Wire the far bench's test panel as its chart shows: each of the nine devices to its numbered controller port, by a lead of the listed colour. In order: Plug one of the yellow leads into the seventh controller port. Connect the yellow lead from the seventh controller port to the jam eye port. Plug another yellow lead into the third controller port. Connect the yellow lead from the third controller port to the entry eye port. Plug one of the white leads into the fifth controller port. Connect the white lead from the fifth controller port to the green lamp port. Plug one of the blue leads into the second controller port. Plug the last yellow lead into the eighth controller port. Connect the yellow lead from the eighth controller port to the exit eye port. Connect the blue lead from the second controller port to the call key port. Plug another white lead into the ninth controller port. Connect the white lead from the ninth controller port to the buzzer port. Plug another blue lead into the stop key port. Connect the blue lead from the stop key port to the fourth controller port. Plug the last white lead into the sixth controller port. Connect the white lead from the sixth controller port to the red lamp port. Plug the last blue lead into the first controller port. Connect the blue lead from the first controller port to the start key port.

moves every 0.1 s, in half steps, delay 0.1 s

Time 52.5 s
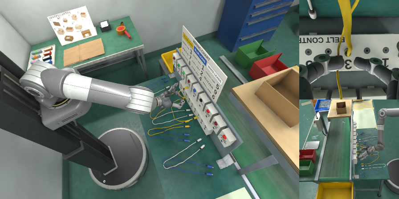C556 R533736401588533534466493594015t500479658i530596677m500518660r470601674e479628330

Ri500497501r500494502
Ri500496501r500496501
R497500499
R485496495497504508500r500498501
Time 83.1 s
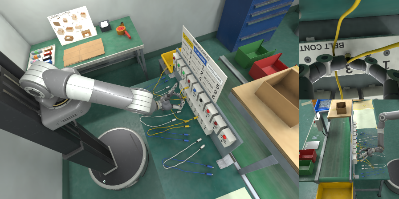C556 R534740402591520537465487593003t500483659i530614665m500510658r470611668e477637335

R522496507
R522498507t500510495i500498501m500489496r500503498
R522498507
R517498504t500511495i500497502m500487496r500501499
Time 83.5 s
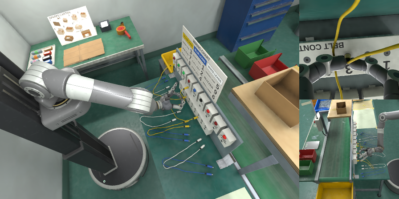C556 R534740402591520537465487593004t500483658i530612667m500510657r470615665e477637335

R511498502t500511494i500497502m500487495
R507498502
R502498499t500512493i500497502m500485493r500497502
R500498500t500513493i500497502r500496503
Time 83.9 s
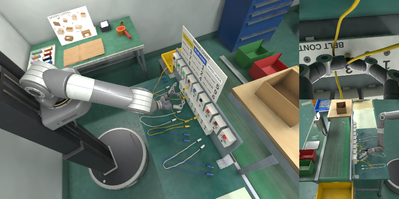C556 R534740402591520537465487593003t500483659i530609669m500510657r470615665e477637335

hold
R502500499t500514492i500497501m500484492r500496503
Rt500514491i500498501m500483490
Rt500515491i500498501m500482490
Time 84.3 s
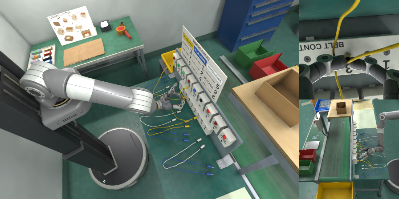C556 R534740402591520537465487593003t500483659i530605671m500509658r470611668e477637335

R503500501t500512492i500501500m500485492r500501499
R505500502t500503496i500509495m500498497r500507495
R507498502t500491498i500516489m500512501r500510492
R504496500t500487500m500518502r500511491
R497492499497500508500t500485501i500507494m500520503r500509493
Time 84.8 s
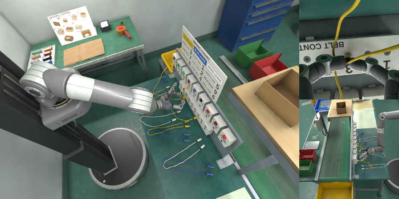C556 R534740402591520537465487593004t500483658i530614666m500511657r470615665e477636335

R490488495489500521500t500491501i500505496m500512502r500507494
R485482495484500532500t500496500i500505496m500504501
R478480493483500534500e521394509
R471478492483500534500i500505496m500499500
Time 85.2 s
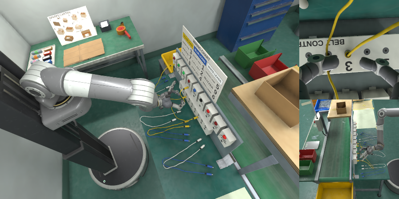C556 R532737401586538535467490594035t500470658i530621661m500529660r470624657e481624336

R469476491483498534500i500503497
R461474487485498529500
R452476480494500517500i500502498
R438474472500502511500i500504496e495462476
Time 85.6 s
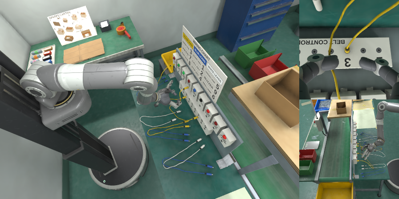C556 R524732399575559530467493594035t500470658i530622660m500528660r470625657e483602340

R426468464501500508500e493462460
R420464458501500508500e491462459
R417464450501498508500e487462456
R427468438501498508500e483462444
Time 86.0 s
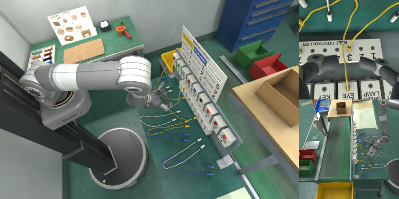C556 R507725390571564531468490594035t500470658i530622660m500528660r470625657e481593332

R448476419500496506500e479464438
R470492404499494503500e477472434
R492510400501492502500e475488435
R509538417501492502500
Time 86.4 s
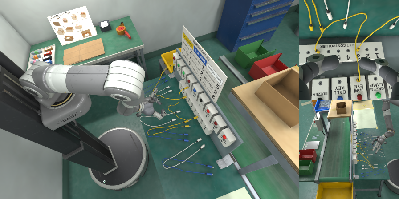C556 R497721372567566533465489593035t500470658i530622660m500528660r470625657e477585319

R521568449
R527586481500498500500
R529590502
R522576509
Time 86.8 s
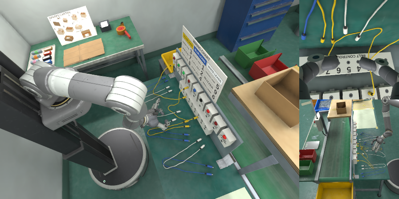C556 R502737362566566536462488592035t500470658i530622660m500528660r470625657e476595313

R516556509e505554509
R511536507
hold
hold
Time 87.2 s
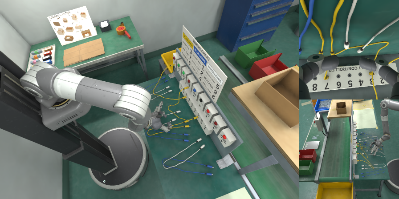C556 R505748364566566536462488592035t500470658i530622660m500528660r470625657e478608315

hold
hold
R521524509t500505500i500503497m500495500
R541546519
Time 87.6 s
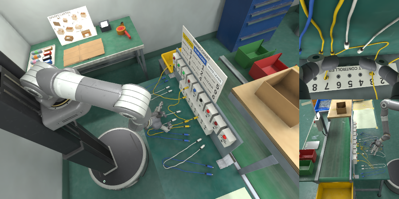C556 R505748364566567535462488592035t500470658i530622660m500528660r470625657e478607315

R539548517m500495500
R525538510t500504500m500495500
R512524504m500495500
R505512502t500503500m500495500
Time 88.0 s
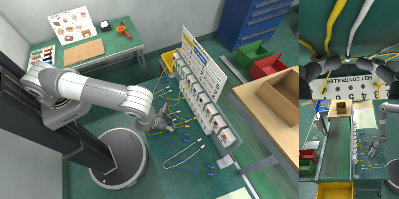C556 R513757367566567535462488592025t500474658i530621660m500522660r470625657e479616321

Rt500503500m500495500
R501508504t500504500m500495500
Rt500504500m500495500
Rt500501500m500495500
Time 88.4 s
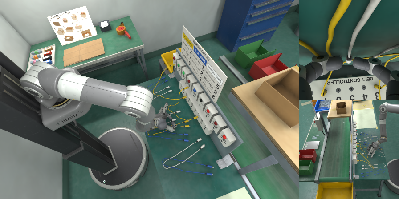C556 R514758367566567535462488592015t500477658i530623658m500516660r470625657e479616321

Rt500499500m500495500
Rm500495500
Rm500495500
Rm500495500
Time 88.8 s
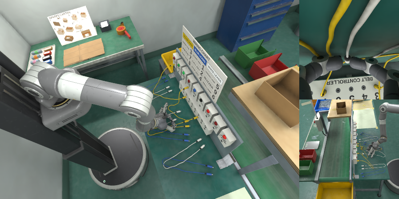C556 R514758367565567536462488592010t500477658i530623658m500510660r470625657e479616321

Rm500495500
R499506503m500495500
R498498501t500505499i500501499m500497498r500499501
R496490501t500507498i500499501m500495496r500495504
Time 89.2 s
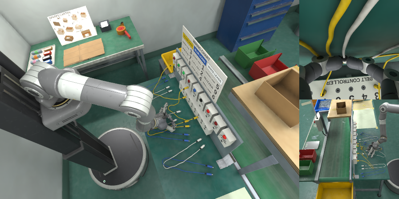C556 R514758367565567536462488592005t500476658i530623659m500505661r470625657e479616321

R488480496t500508498i500499501m500494496r500494505
R479468491i500498501r500494505e495480481
R466464485t500507497i500498502m500491495r500493506e493472471
R461464483t500507497i500496503m500490494r500492506
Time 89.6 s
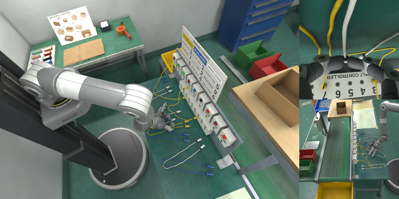C556 R510753366566567535462488592005t500479659i530619662m500507661r470619662e479612319

R473478491t500508496i500498502m500489493r500492505
R492492497i500498501r500495503
Rm500488492r500495503
Rt500509496i500498501m500487492r500493504
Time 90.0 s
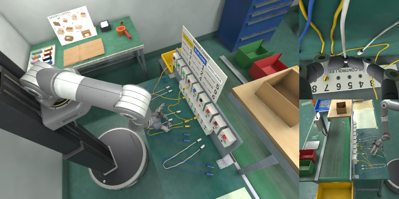C556 R506749364566567535462488592005t500479659i530614666m500507661r470610668e478609316

R503498503t500510495i500493505m500486491r500492505
R520486514497500499500i500492505r500492505
R543476524i500492505m500485490r500492504
R563468536496502500500i500494503r500493503
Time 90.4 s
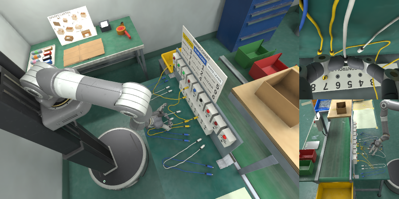C556 R509747366566567535462490592005t500479659i530607670m500507661r470602673e478607317

R576466544494502500500i500494503r500495502
R578478543t500512493i500494503m500483488r500497501e510468550
R574492538497500499500t500511494i500493503m500484490r500498501e507490536
R560502529t500513493i500494503m500481488
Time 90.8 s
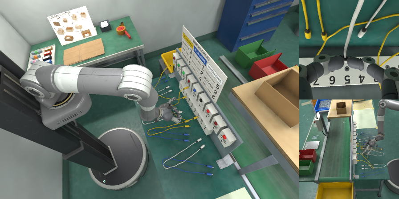C556 R526742375566567532463492593005t500479659i530600674m500507661r470596675e481599328

R541504519m500481487r500500501
R521500511t500514492i500499500m500480486r500502499
Rt500515492i500501499m500478485
Rt500512494i500499500m500482489r500499500
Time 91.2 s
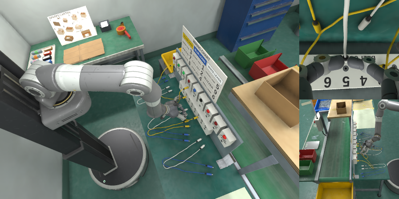C556 R533742379567567532463493593004t500479659i530595676m500507661r470596676e482600333

Rt500511494m500484490
Rm500483490
R500498500t500512494
R511488502501500497500
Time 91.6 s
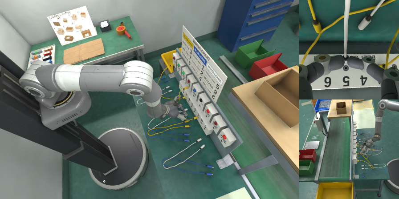C556 R533742379567567532463493593004t500479659i530595676m500507662r470595676e482600333

R522478507502500495500
R524482506
R519492506
R513498506t500513493m500481488
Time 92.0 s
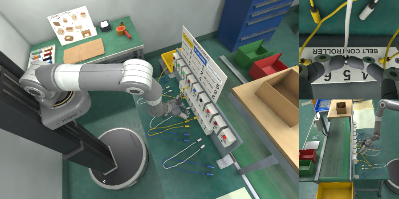C556 R537739380568565532463493593004t500480660i530595676m500507662r470595676e482598334

R510498505t500515491m500478485
R510498503t500516490m500476483
R508500503501502497500t500518489m500473480
R507502502505502485500t500520488m500471478
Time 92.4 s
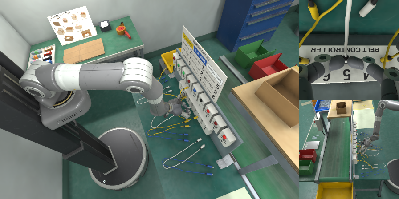C556 R539739381568566533462493592004t500480660i530595676m500507662r470595676e482598335

R505502502512504474500t500522486m500469475
R503500503514504469500e492574450
R503500503513504467500
R501500504513506465500
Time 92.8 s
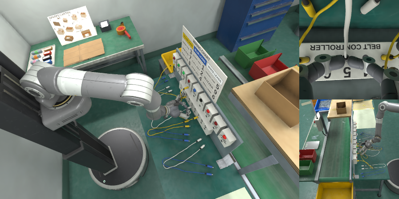C556 R540739381580549535463493593004t500480660i530595676m500507662r470595676e481608328

R502500506513506465500
R503502503513506467500
R503502503512504470500
R508500503507502480500
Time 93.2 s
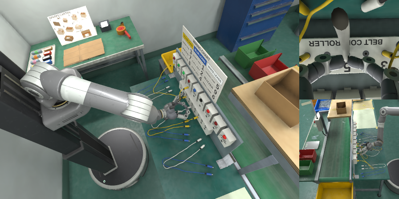C556 R540739381590526535466493594003t500480660i530595676m500507662r470595676e477627321

R511498507503502490500
R517496504
R519498506
R522498507
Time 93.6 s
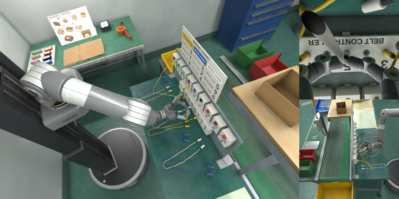C556 R540739381592519535466493594004t500480660i530595676m500507662r470595676e475634320

R522498507
R519496506
hold
R514498503
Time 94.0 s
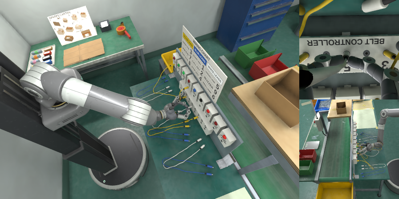C556 R541739382592519535466493594004t500480660i530595676m500507662r470595676e475634321

R509498501
R506498500
R504498499
R502498499
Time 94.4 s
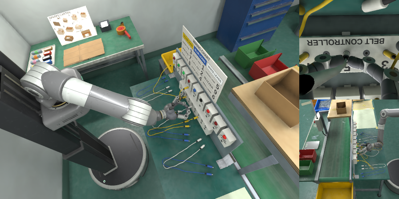C556 R541739382592519535466493594004t500480660i530595676m500507662r470595676e475634320

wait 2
R506498500t500520487i500503499m500472478r500502499
R509498501t500512492i500513494m500486488r500513493
R507496502t500503497i500522488m500504496r500521488
R504494500499500503500t500499498i500522486m500511498r500523486
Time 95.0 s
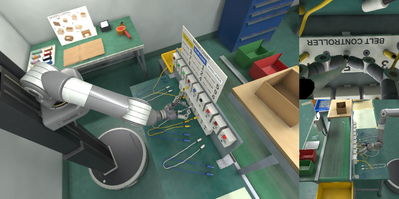C556 R541739382592519535466493594004t500480660i530596675m500507662r470596675e475634320

R496490500495500515500i500523483m500511499r500519487
R487486499491500527500i500517485r500511491
R489490500493500520500t500499500i500516485m500503500
Rr500503497
